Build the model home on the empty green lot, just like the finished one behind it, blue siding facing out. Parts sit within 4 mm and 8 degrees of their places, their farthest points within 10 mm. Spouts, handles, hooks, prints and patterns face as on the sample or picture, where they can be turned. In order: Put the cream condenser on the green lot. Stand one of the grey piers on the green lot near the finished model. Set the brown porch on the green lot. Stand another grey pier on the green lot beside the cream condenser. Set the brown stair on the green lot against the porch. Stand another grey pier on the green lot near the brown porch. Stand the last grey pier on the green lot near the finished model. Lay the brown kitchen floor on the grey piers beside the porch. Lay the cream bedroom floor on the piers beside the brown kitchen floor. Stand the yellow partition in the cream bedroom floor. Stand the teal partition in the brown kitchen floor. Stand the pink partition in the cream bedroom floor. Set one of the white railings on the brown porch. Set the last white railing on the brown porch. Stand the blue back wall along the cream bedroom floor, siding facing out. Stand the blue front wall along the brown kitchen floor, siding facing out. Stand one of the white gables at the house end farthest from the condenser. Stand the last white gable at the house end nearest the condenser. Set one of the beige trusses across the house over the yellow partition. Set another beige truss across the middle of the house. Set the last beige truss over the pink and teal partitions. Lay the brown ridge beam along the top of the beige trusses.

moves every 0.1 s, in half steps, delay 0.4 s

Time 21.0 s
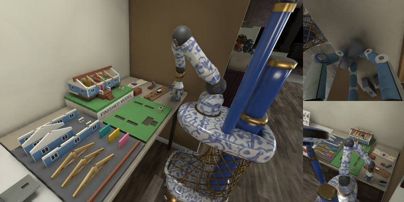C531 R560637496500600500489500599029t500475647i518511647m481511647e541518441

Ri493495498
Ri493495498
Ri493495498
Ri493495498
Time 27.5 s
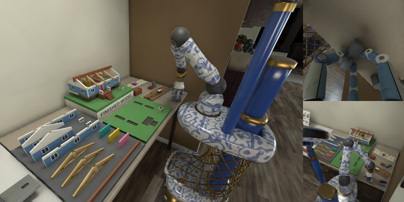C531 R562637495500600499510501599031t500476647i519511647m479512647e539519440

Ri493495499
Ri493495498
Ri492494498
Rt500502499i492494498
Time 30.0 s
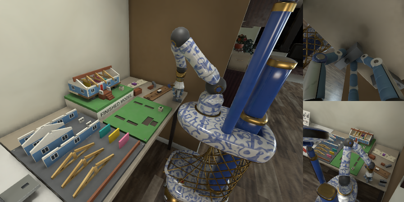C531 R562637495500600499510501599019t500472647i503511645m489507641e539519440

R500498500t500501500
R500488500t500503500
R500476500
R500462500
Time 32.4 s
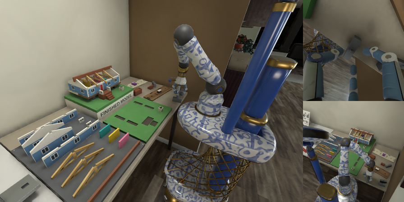C531 R564628494499600499535501594053t500465646i530517646m470517646e541516433

R499536502
R500536500t500505500i496498500m504498500
R500530500t500505500i496498500m504498500
R502522501t500505500i496498500
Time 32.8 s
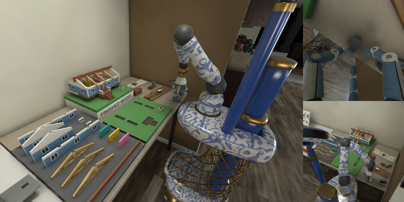C531 R564628494499600499535501594054t500465647i530517647m470517646e541517434

R502512501t500505500i496498500m503498500
Rt500505500i496498500m503498500
Rt500505500i496498500m503498500
Rt500505500i496498500m503498500
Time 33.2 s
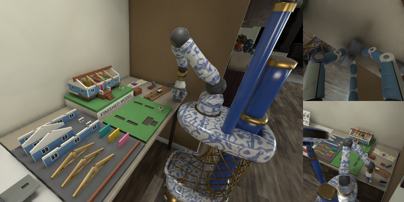C531 R564636494499600499535501594042t500472646i525514647m474515646e538520439

Rt500499500i500499500m504498500
Rm504497500
Rm505497500
Rm505497500
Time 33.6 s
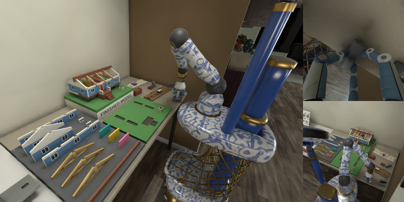C531 R564637494499600499535501594033t500478647i521513647m478513646e538521440

Rm505497500
Rm506496499
Ri500501500m506496499
Rm507495499
hold
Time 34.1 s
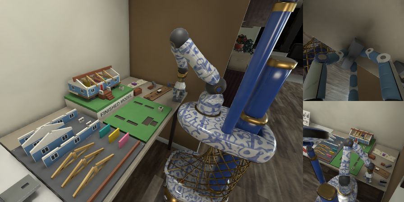C531 R564637494499600499535501594032t500475647i521512647m481512647e538520440

Rm507495499
Rm508495498
Rm508494498
Rm509494498
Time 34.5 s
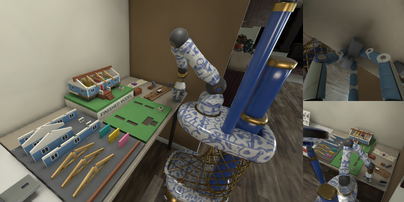C531 R564637494499600499535501594030t500474647i521512647m484510648e538520440

Rm508493498
Rm509493498
Rt500513495i487492494m516488489
Rt500524489i475485485m527482477
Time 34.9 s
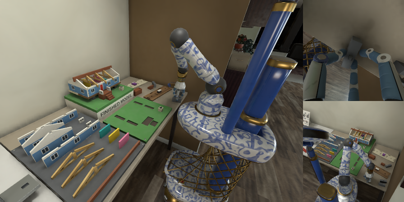C531 R564637494499600499535501594029t500473648i521512647m487509649e538520440

Rt500532483i468481477m534477466
Rt500530484i478487483m528476471
Ri480488485m524477475
Rm523477476
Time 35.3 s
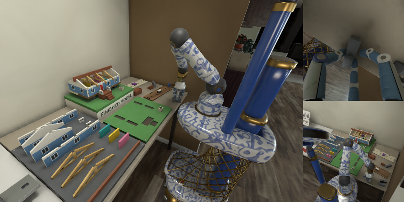C531 R564637494499600499535501594025t500473648i519511646m491509649e538520440

Rt500523489i484490489m519482483
Rt500508497i494496497m507493495
R500498500t500499500i501500500m500500499
Rt500499500m499500499
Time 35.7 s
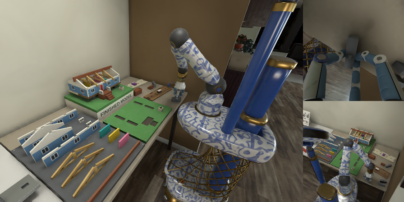C531 R564637494499600499535501594014t500475646i509506641m499509644e538521440

Rt500498500i502501500m499500499
Ri502501500m499500499
Rt500495499i506504501m493502500
Rt500489499i514508503m479508501
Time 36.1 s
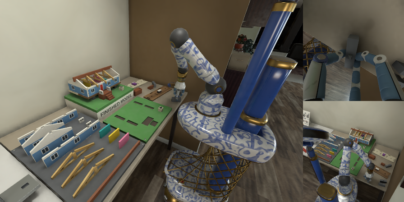C531 R564637494499600499535501594016t500474647i510506642m498511645e538520440

Rt500485500i519511504m472509502
Ri517509504m476507502
Rt500496500i511506502m485504501
R500498500t500501500i506503501
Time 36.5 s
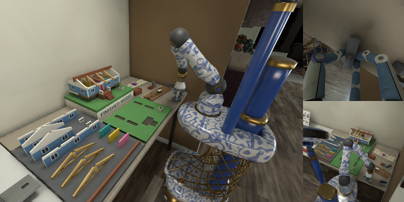C531 R564637494499600499535501594021t500471647i513508642m496511644e538520440

R500488500t500503500
R500476500
R500462500m499500500
R500450500e512484464
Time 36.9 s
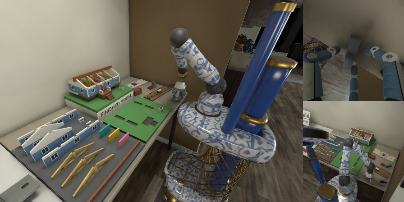C531 R564637494499600499535501594061t500457647i531518646m469519647e538520440

R500444500
R498448499
R500466500
hold
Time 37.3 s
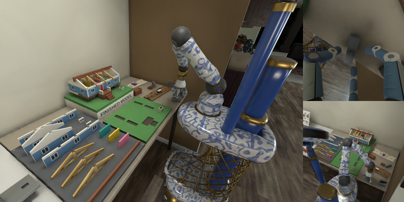C531 R564632494499600499535501594063t500460647i534519646m466520647e540518437

hold
R500500500
R500500500501498498500t500503500i498499500m502498500
R498502499501490498500i496498499m504497499
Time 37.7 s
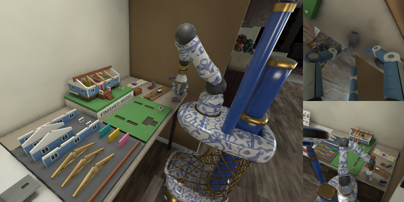C531 R564622494499600499535501594063t500460647i534519646m466520647e543515430

R494506498500482500500t500512497i485491495m515491495
R492512498500478500500t500501500i499500500m501499500
R492520500500474500500t500509498i490494498m510494498
R492522500500476500500t500496502i506503503m494503503
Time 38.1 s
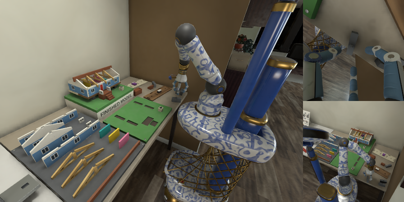C531 R564622494500600499534501594062t500461647i534519646m466520647e543515430

R494518498500484500500t500497501
R499510498500492500500
Rm497502500
Ri501501500
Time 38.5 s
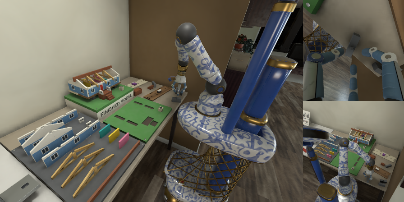C531 R562625494500600499519501598047t500467646i526515645m473515645e544514431

hold
R500502500t500503500i497498500m503499500
R499514502502500501500t500508500i492495500m508496500
R499526502t500512500i489494500m510494500
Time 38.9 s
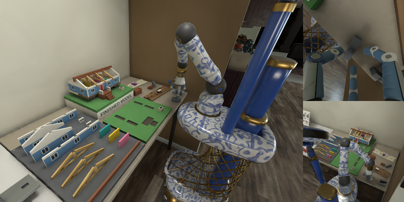C531 R562627493500600499512501599054t500465647i530517647m469517647e544514433

R500532500t500512500i489494500m510494500e484516521
R500534500t500512500i489494500m510494500
R500530500t500504500i498499499m503498500
R500524500t500505498i492496496m507496497
hold
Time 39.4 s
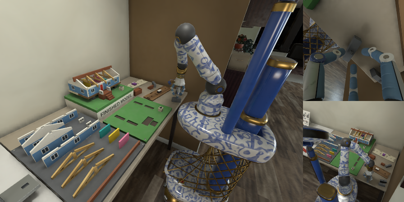C531 R562630494500600500512500599041t500472647i524514647m475515647e543515435

hold
R500516500i493494497m506495497
Rt500506499i492493497m507494497
R499500502500500500500t500507498i491493496m508493496
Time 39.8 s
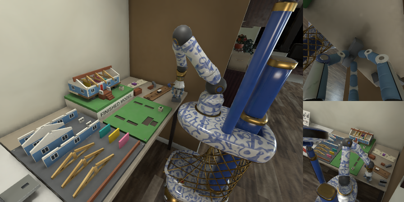C531 R562635493500600500512500599026t500480646i517511646m482512646e541517438

Rt500508498i490492496m509493496
Rt500507498i491493496m508494497
Rt500504499i496496498m503497499
hold
R500500500
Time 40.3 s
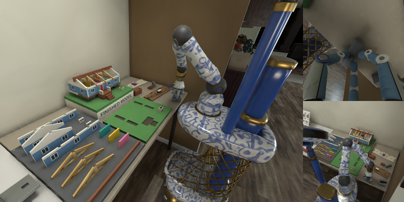C531 R562635493500600499512501599024t500480645i516511646m483511645e541517438

hold
hold
hold
R500500500
hold
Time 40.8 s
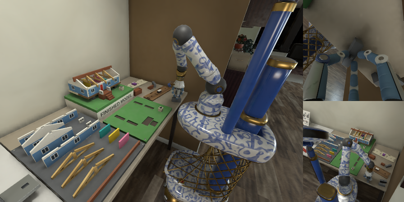C531 R562635494500600500512500599022t500480646i515511646m485511645e541517438

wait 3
Rt500502499i499497499m500498499
Rt500497500i505501500m495501500
Rt500492500i510504501m490503501
Rt500492501i511504502m490504502
Rt500493501m492504502
Rt500497501m497502501
Rt500499500i501501500
hold
Rt500501500
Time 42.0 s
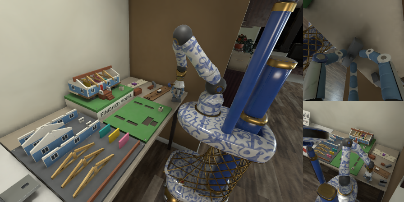C531 R562635494500600500512500599036t500473646i522513646m478513646e541517438

hold
Rt500502500i498499500m502499500
Rt500507500i493496500m506496500
Rt500512500i489494500m510494500
Rt500512500i489494500m511494500
Rt500505498i493496497m507496497
Rt500514492i481488488m519488488
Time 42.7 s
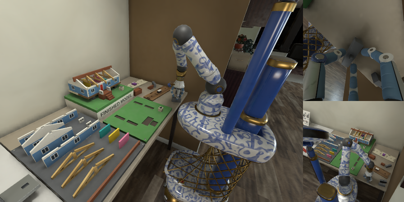C531 R562635494500600500512500599040t500472647i524514647m476514647e541517438

Rt500523485i471482477m529482477
Rt500524485
Rt500527485i483483486m517483486
Rt500521490i486486489m515487489
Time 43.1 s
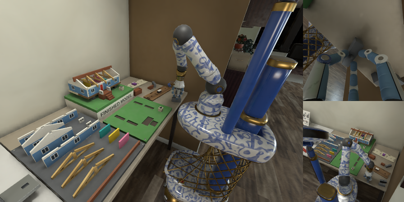C531 R562634494500600500512500599026t500478648i517511647m482511647e541517438

Ri485485488m516486488
R500500500t500521489i484485486m517485486
Rt500522488i482484484m518484484
Rt500523487i481483483m519483483
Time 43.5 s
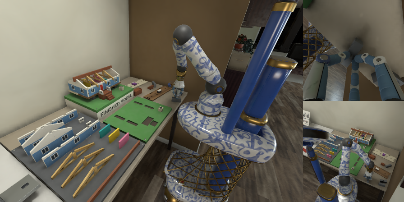C531 R562634494500600500512500599009t500483644i505509641m494509641e541517438

Rt500523487i480481482
Ri479483482
Rt500519490i484484486m514490489
Rt500504497i499493497m499499499
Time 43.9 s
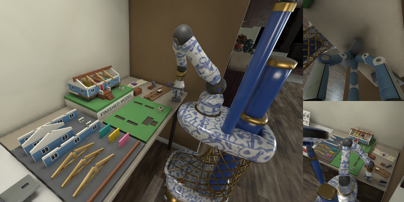C531 R562634494500600500512500599006t500485644i505510642m496504640e541517438

Rt500488501i517506503m481508505
Rt500483502i523509505m476511506
Rt500481503m478511506
Rt500490502i518508505m483509505
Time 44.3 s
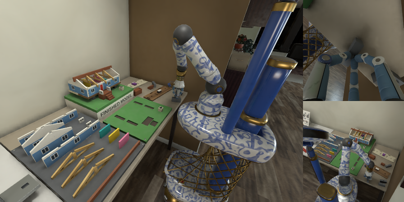C531 R562634494500600500512500599005t500485644i506507642m496505640e541516438

Rt500498501i516506504m486507504
Rt500501500i514506504m497501501
Ri502501501m502499500
Ri496499499m504498499
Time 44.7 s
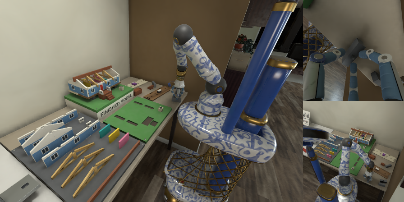C531 R562634494499600500512500599039t500468646i520513644m477514645e542516437

Ri494498499
Ri496498499
Rt500499500i499499500m500501500
R500502500500512500500t500494500i505503500m495503500
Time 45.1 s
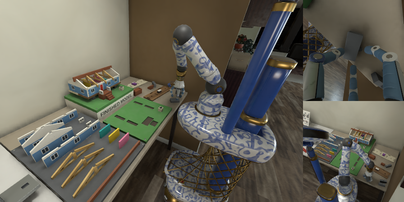C531 R562634494500600500512500599053t500468647i533518648m470517647e541517438

R498506501500530500500t500488500i510506500m490506500
R497504503500548500500t500484500i514508500m486508500
R497498503500560500500t500482500i516509500m484509500
R497494503500568500500t500482500i516509500m484509500e475524485
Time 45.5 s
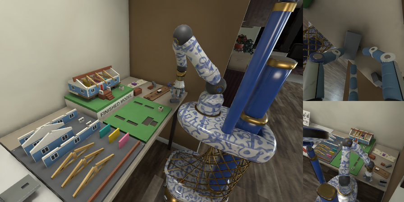C531 R562634494500600500513500599049t500468647i528516647m472516647e541517438

R496494505500570500500t500488500
R496494505500568500500
R496494505500568500500
R496496505500568500500e478526490
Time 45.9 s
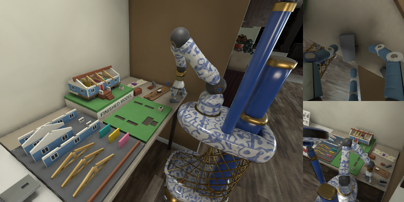C531 R561635494500600500548501588085t500449647i544525647m457525647e538520437

R496496505500570500500
R496496505500570500500
R496496505500568500500
R496498505500568500500e481526495
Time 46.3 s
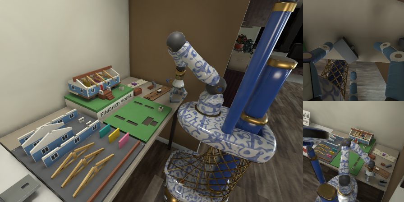C531 R560634495500600499585501553104t500440647i552530647m449530647e534524434

R495498505500570500500
R495498505500570500500
R496500505500570500500
R496500505500568500500e484526498
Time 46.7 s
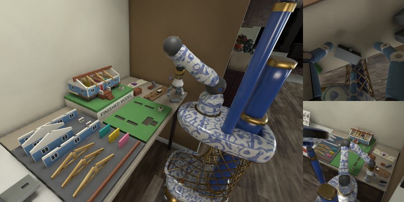C531 R560633496500600499600500504104t500440647i552530647m448530647e530529433

R496500505500570500500
R496500505500570500500
R496502505500570500500
R496502505500568500500e488524499
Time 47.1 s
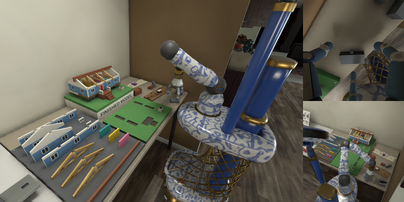C531 R559633497500600499589500455104t500440647i552530647m448530647e526535432

R496502505500566500500
R496506505500558500500
R497510503500546500500
R499508502500530500500
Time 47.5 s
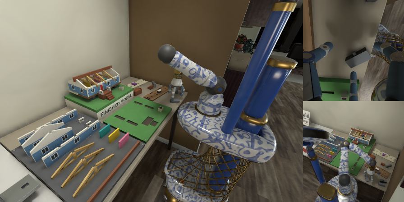C531 R558633499499600499555500417104t500440647i552530647m448530647e524539432

hold
hold
R500502500
R500514500502500501500
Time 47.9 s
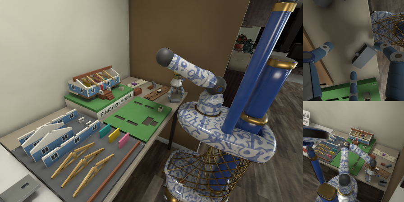C531 R557635499499600499519499402104t500440647i552530647m448530647e522544432

R499528502502502501500e491522504
R498532499
R498526499
R500514500
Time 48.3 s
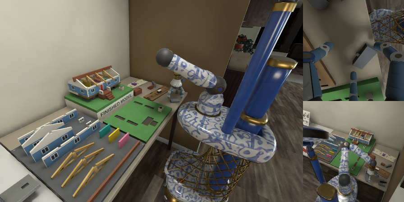C531 R557635500499600499517499401104t500440647i552530647m448530647e521544433

hold
R500500500
hold
Rt500505500i498499500m501499500
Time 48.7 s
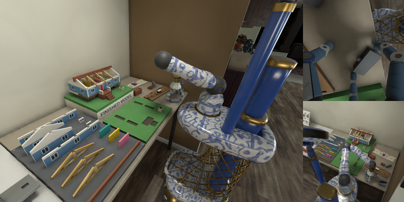C531 R557641500499600500516500401104t500440647i552530647m448530647e520548434

Rt500510500i494497500m506496500
Rt500513500i491495500m509495500
Rt500509500i490495500m510495500
Ri496498500m504498500
Rt500503500i501500500m500501500
Rt500497500i493496499m508496499
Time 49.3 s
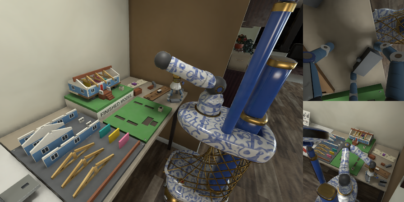C531 R557641500499600500516500401099t500444647i550529647m450529647e520548434

Rt500502499i486493498m514493498
Rt500507499i480489497m519489497
Ri480491497m519491497
Rt500506499
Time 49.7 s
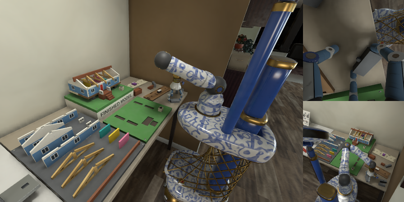C531 R557641500499600500516500401084t500454647i545525647m455525647e520548434

Rt500496501i497503500m503503500
hold
Rt500495501i496504500m504504500
Ri494503500m506503500
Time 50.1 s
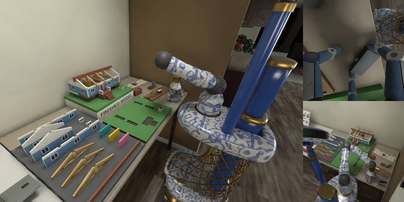C531 R557641500499600500516500401073t500459646i543518647m457518647e520548434

Ri493503500m507503500
Ri492502500m508502500
Ri491501499m509501499
Ri490500499m510500499
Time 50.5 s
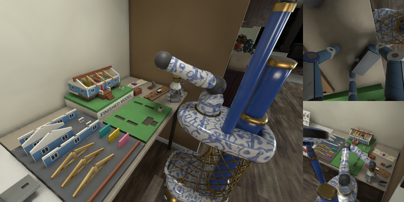C531 R557641500499600500516500401079t500455647i544522647m456522647e520548434

Ri490499499
Ri489498499m511498499
R495484496499496502500i488497499m512498499
R486460492498492506500i488497498m512497498
R467444483496480515500i487497498m513497498
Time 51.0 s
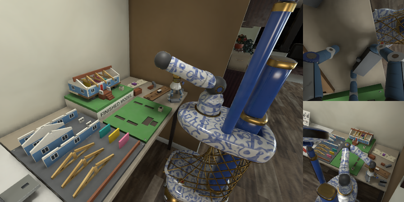C531 R557641500499600500516500401081t500455647i543525647m457525647e520548434

R445440473492462529500i486496498m514496498
R430450466491450539500e537430500
R427462465494446546500i485496498m515497498e539438511
R423470462499446549500i484496498m516497498e538444514
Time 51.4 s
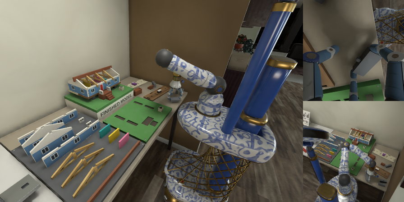C531 R555636498496600499520500402081t500455647i543525647m457525647e521545432

R418474459503448551500m516496498e536454514
R412478457507450552500i483496498m517496498e531464517
R408484456510452555500i482496498e522476518
R407486454514454556500m518496498e512488518
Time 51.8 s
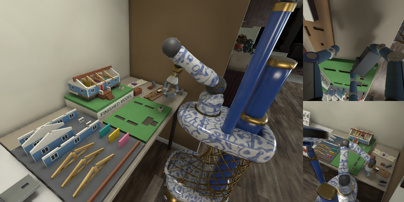C531 R539626491470595489553507415080t500455647i543524647m457524646e529531431

R405490453518456557500i481497498m519496498e501502519
R405494453521460560500i480497497m519496497e489514518
R406496456525466561500m520496497e479528517
R410500457527470561500i479496497e471540517
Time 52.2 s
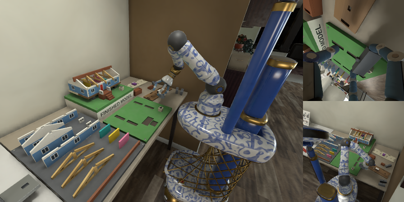C531 R520621481443579478572536440079t500455647i543523647m457523647e535523433

R416504458529472562500i478496497m521496497e464552517
R420510459531476562500e469552529
R420512459531482562500i477496496m522496497e480544544
R427516464527488553500i476496496m523496496e488536553
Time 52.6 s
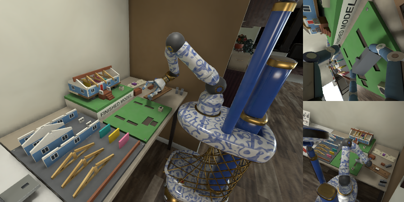C531 R499619471422554469562572469079t500455647i543523647m457523647e533525436

R438522471521494539500e488536542
R458520480512498524500i475496496m524495496e487532524
R482512491i475496495
R497504497501500502500i474496495m525495496
